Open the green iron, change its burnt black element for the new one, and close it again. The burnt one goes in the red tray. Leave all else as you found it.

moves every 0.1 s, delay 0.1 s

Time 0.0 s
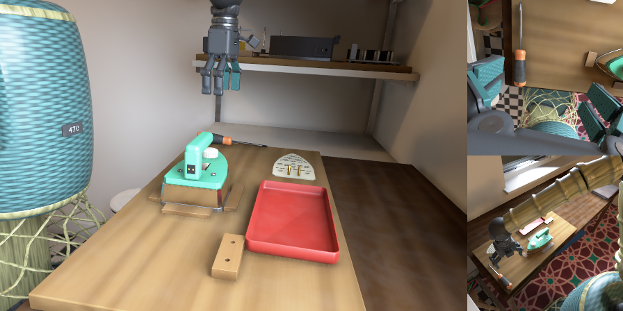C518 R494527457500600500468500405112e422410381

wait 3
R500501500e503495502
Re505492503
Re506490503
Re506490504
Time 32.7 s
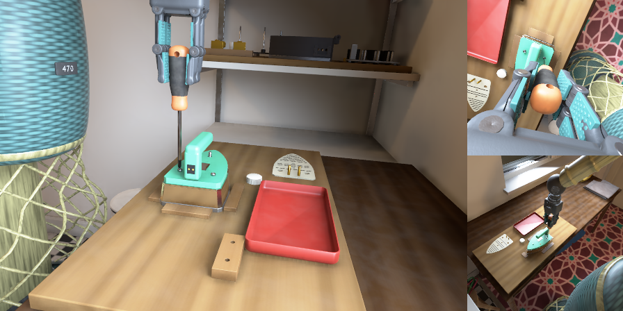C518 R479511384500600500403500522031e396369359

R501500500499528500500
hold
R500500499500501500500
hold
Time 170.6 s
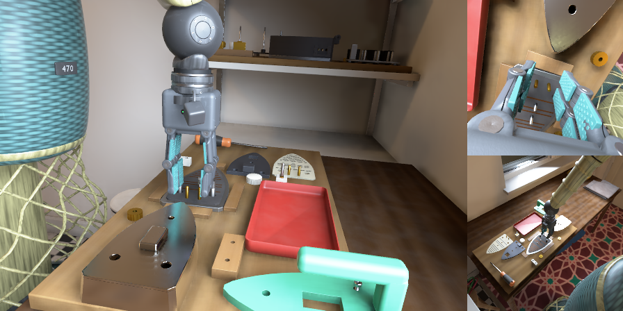C518 R485554374501600499401501513040e434389358

R500506500
hold
hold
R500499500500500500460
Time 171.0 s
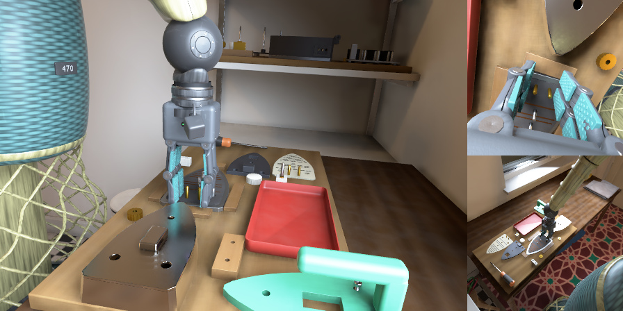C518 R485558374501600499401501513040e437391360

hold
hold
hold
hold
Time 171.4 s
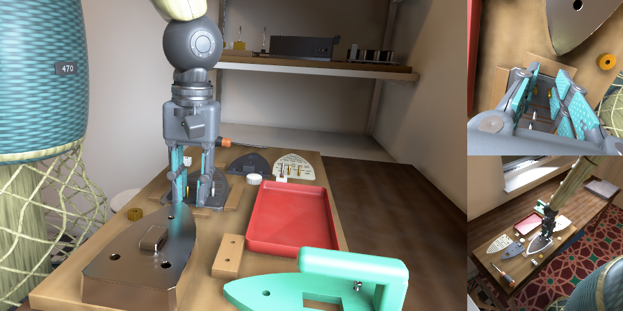C518 R485558374501600499401501513027e437391360

R499497500
R499492500
R500485501e487493491
R500481501
R500482500
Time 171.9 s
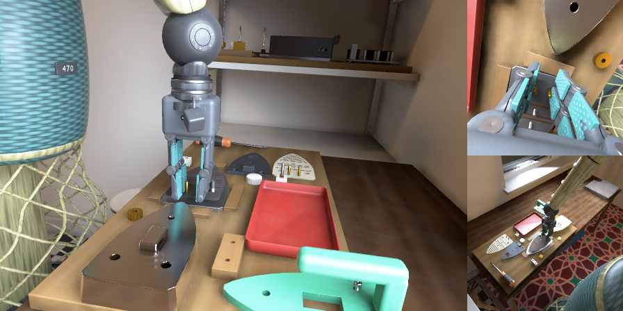C518 R485555374501600499401501513027e434389359

R500486501
R500492501
R501497500
hold
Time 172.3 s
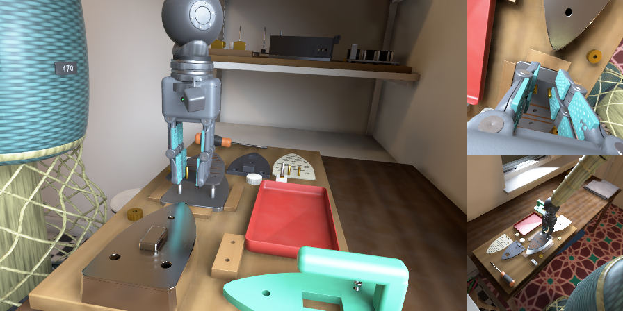C518 R485549375501600499401501513027e429386357

hold
R508498495
R518497489
R528499482501501500500e505513479
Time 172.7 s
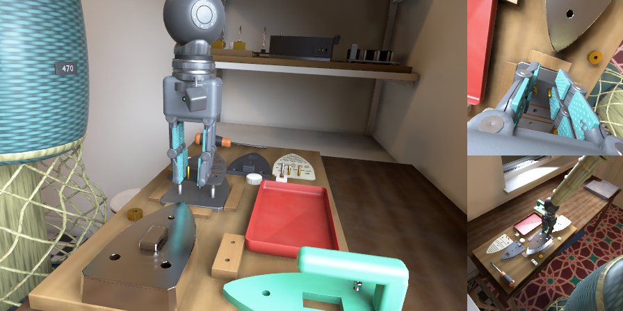C518 R486548374501600499401501513027e429386356

R535500477501502500500e508517476
R539500475500502500500e510518478
R541499474500502499500e511519481
R542499474e511520483
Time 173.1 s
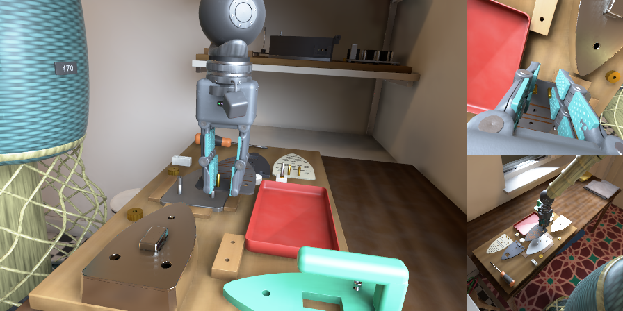C518 R501548364500600499401500515027e432393346

R540500475500501499500e512520485
R537504477500502499500e514521487
R531507481e514520490
R520510488500501499500e512516494
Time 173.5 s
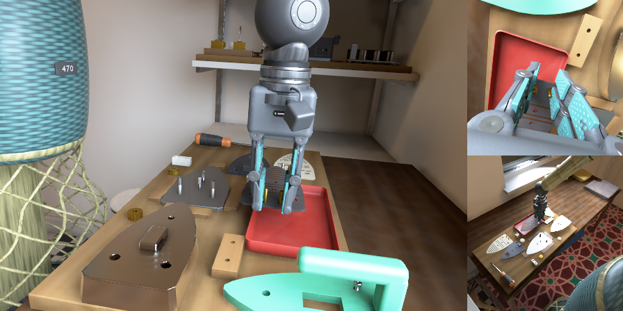C518 R518549353500600500402500518027e438402339

R510511494e509511498
R503507498e505505500
Re502501500
hold
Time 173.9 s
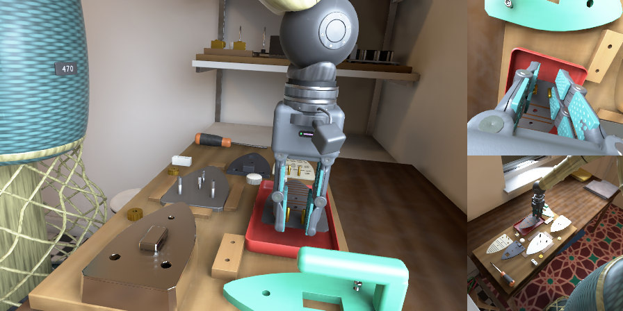C518 R524553349501600500402501518027e442408338

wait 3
R500499501
hold
R500499501
hold
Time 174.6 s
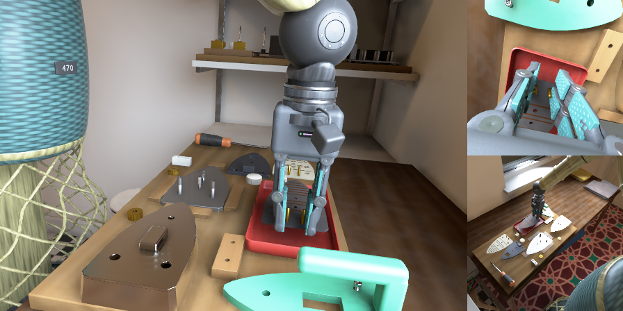C518 R524553349501600499402501518027e442407338

hold
R499500501
R499503501
R499511501
R499517501e508511499
R500514500e506509498
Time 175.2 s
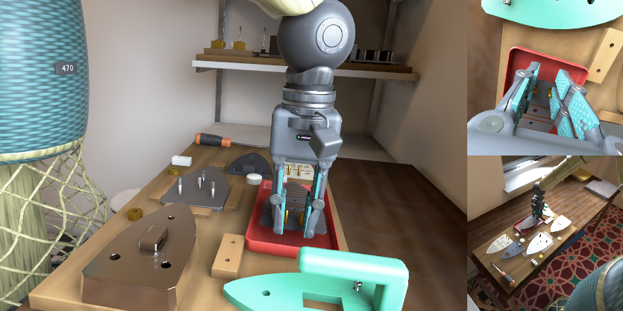C518 R523554349501600499402501518027e443408338

R500507500e504505499
R500502500e502502499
Re501502500
hold
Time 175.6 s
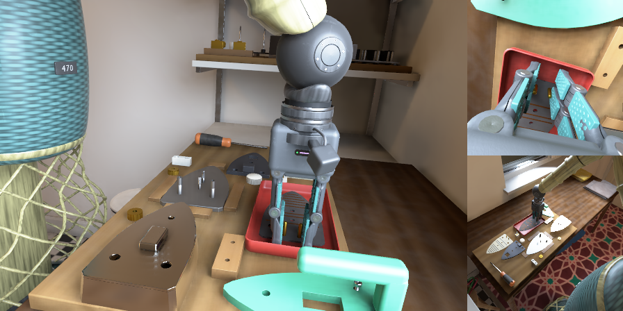C518 R523559349501600500402501518027e445411338

hold
R500502501499500500513
hold
hold
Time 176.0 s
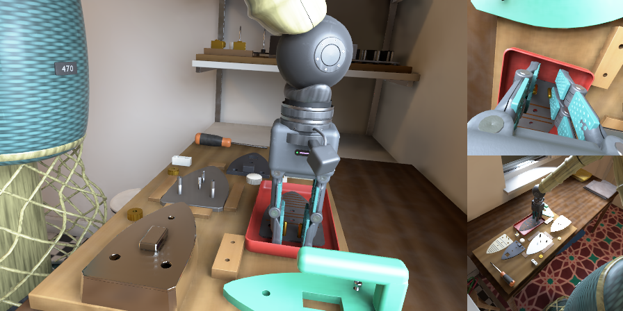C518 R523559350501600499402501518030e445411338

hold
R499497500
R500489500
R500479503
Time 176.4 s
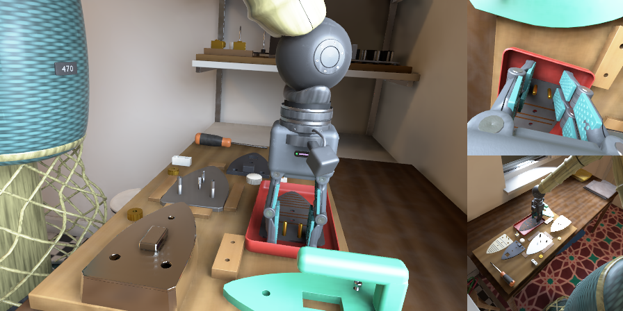C518 R523559350501600499402501518040e445410339

R502475516e492487504
R505477531500499500500e498488513
R508486542
R510494550
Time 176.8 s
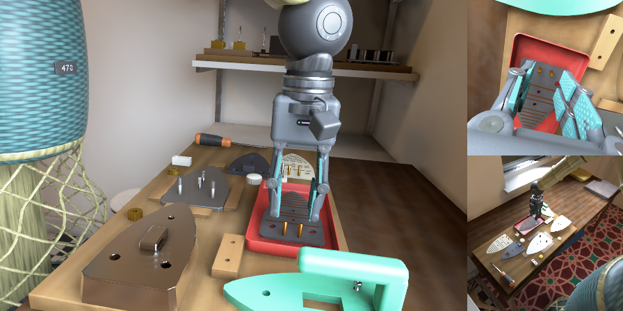C518 R524550356501600499402501518040e442405342

R510497553e515498532
R509498553501499500500
R509498552
R510498552e513501533
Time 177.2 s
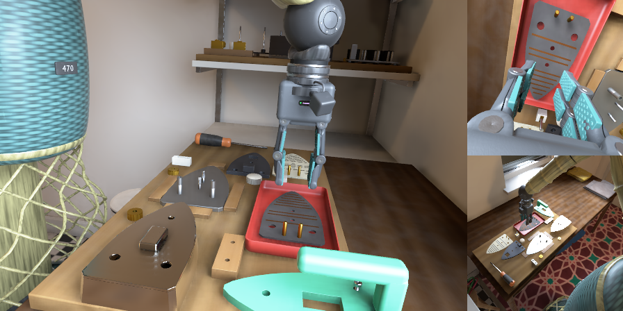C518 R529548379501600499401501517040e448403356

R510498553e512502532
R509498552500499500500e512503531
R508500548
R507503542
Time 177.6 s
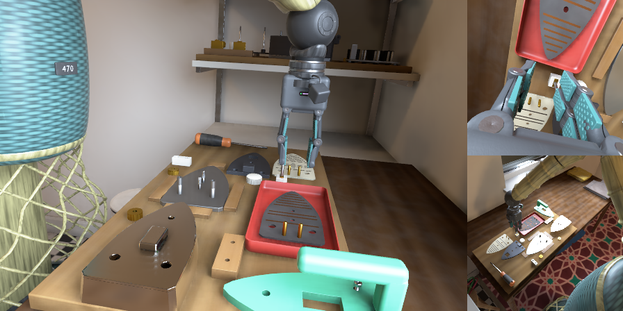C518 R533547401501600499401501516040e454404371

R504508527
R502511512
R500509503
hold
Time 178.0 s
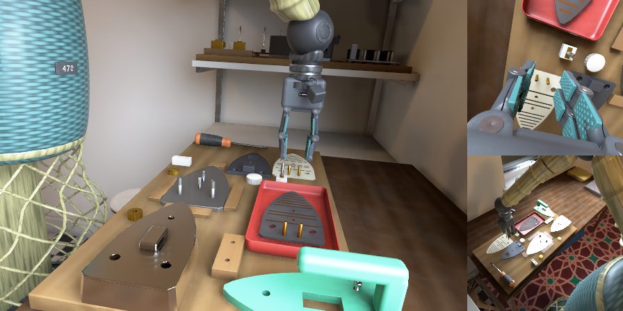C518 R536550414501600499401501516040e458406381

hold
R500499500
hold
hold
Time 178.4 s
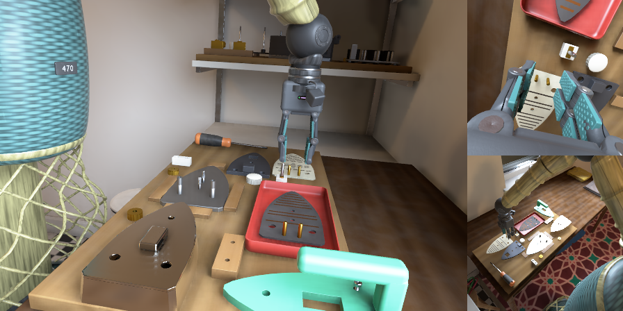C518 R535551414501600499401501516040e459407381

R500500500
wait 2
R501508499
R501515499e508510497
R500519499e509512498
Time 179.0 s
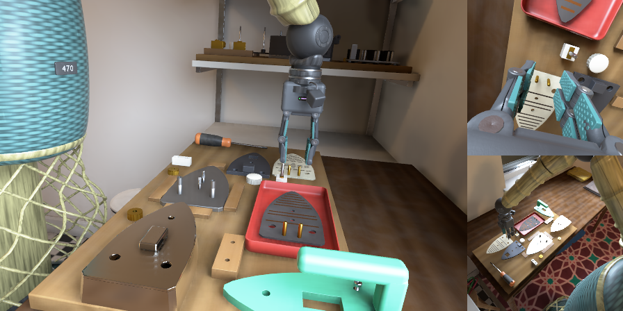C518 R536552414501600499401501516040e459407381

R500518499
R500512500
R500505501
hold
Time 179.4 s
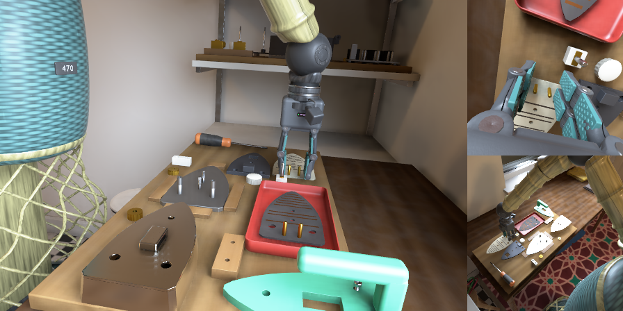C518 R536560414501600499401501516040e463412381

R499500500
R500500500500500500460
hold
hold
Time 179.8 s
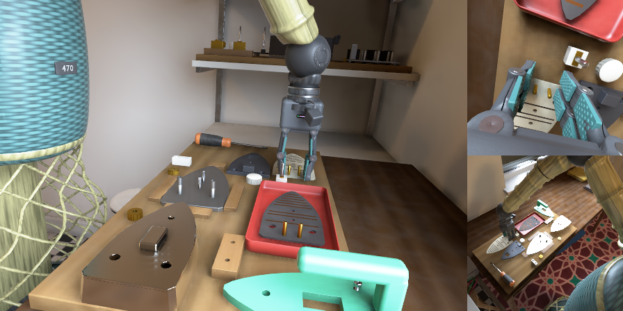C518 R536560414501600499401501516040e463412381

hold
R500498500
R500492500
R499483500
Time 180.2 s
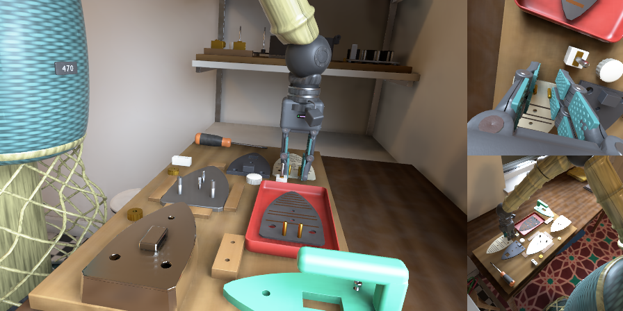C518 R536560414501600499401501516027e463412381

R499471500
R496464498e483480490
R483472487
R469484476
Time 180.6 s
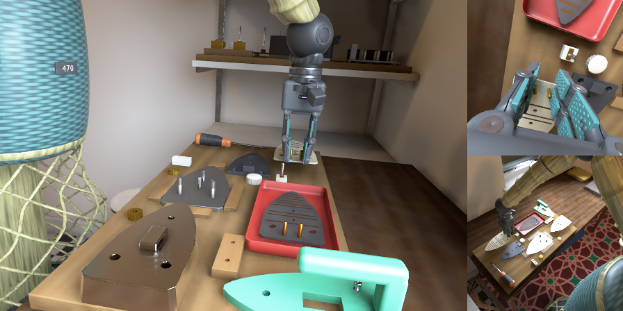C518 R535549413501600499401501516027e457405379

R462493470501499501500
R460498469e477483476
R460501468500499501500e477485477
R460500468e477485480
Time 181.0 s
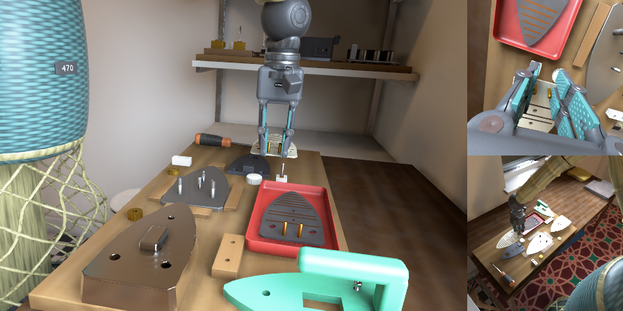C518 R520545401501600500401501515027e447396371

R460499469e477485480
R460500469500499500500e476486481
R460501468e476488482
R461501469499499501500e477489482
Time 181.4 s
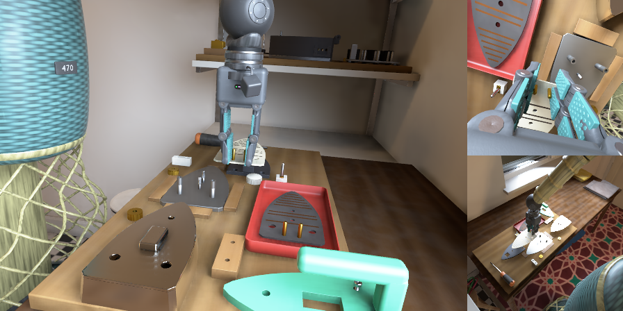C518 R502545388501600500401501514027e436389362

R466502473e482492485
R473506479e488496490
R483508487
R492508494500500500500
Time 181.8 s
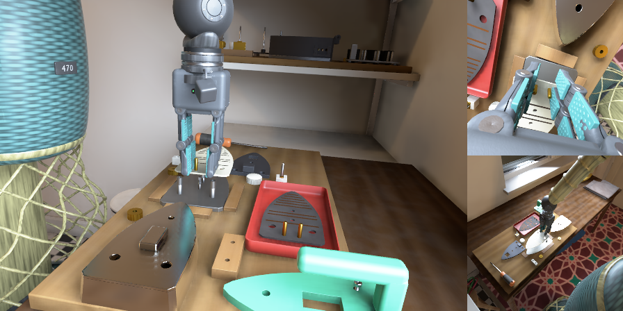C518 R487546376501600499401501513027e428386356

R497505498
hold
hold
hold
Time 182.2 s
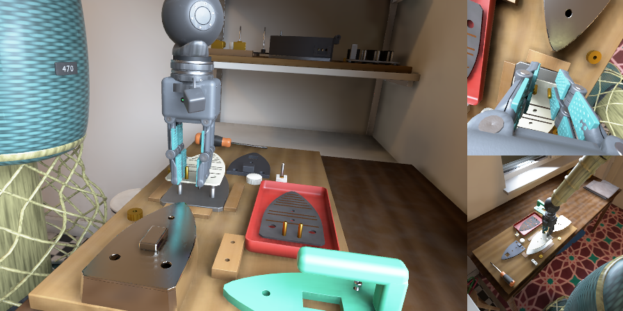C518 R485549374501600499401501513027e429386356

R501501501
R501503500
R500504500499500499500
R500504500
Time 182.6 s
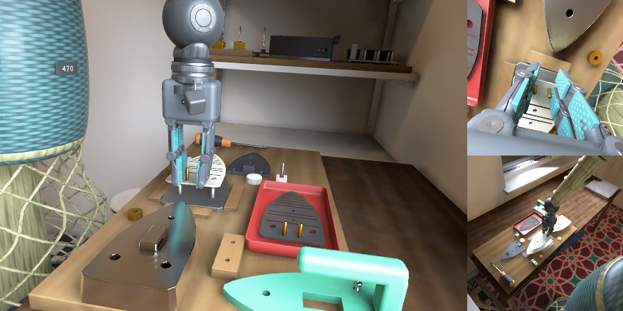C518 R485550374501600499401501513027e429387356

R500502501
hold
R500500500
hold
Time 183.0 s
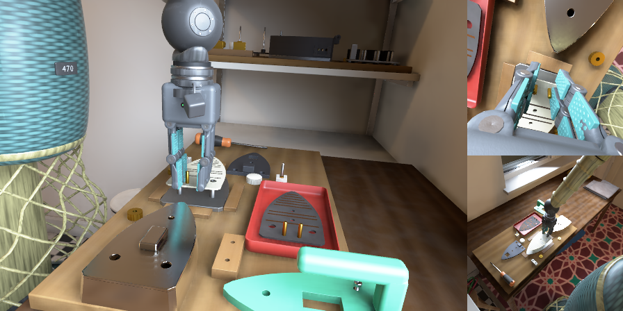C518 R485551374501600498401502513027e431387359

hold
hold
R500502500
R500506500501501500500
R500510500
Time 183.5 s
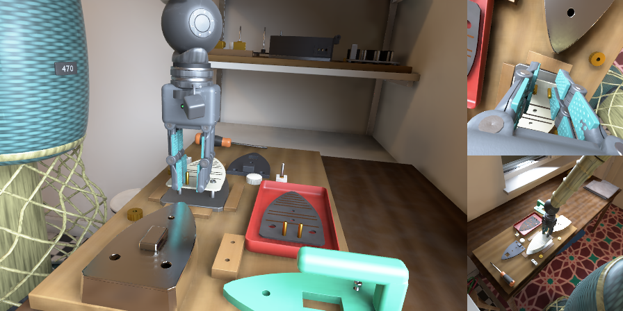C518 R485552374501600498401502513027e431387359

R500512500
R500511500
R500509501
R500507500
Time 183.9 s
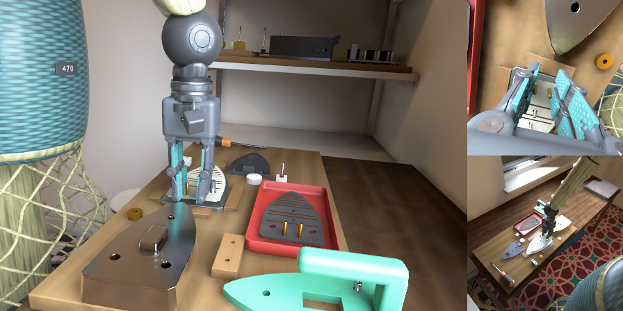C518 R485557374501600499401502513027e435390360

R500504500
hold
hold
R500502500500500500513
